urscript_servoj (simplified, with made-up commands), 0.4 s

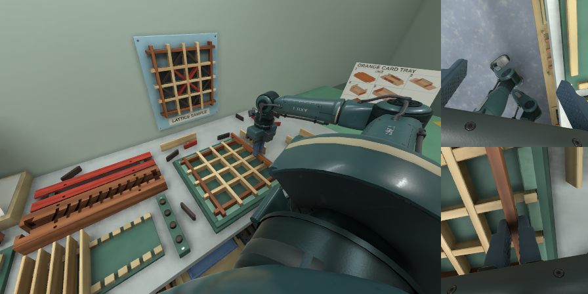R joints 94 103 -102 102 -90 81 15, 299 -553 68, 1 4 -100, -28 -96 -4, 11. L joints 101 94 -95 128 -87 95 81, 309 387 146, 0 0 -100, 72 -69 0, 110. Torso joints 402. Base. Head -50 38. Camera 85 -66 492, 51 -60 -62, -77 -64 0
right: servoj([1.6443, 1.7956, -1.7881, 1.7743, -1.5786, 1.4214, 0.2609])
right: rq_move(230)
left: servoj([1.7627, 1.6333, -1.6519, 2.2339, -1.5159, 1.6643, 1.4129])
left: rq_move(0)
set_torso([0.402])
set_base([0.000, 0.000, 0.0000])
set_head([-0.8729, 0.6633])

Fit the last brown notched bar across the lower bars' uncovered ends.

right: servoj([1.6326, 1.7937, -1.8132, 1.7298, -1.5404, 1.3798, 0.2186])
right: rq_move(255)
left: servoj([1.7627, 1.6321, -1.6519, 2.2339, -1.5158, 1.6646, 1.4141])
set_base([0.000, 0.000, 0.0001])
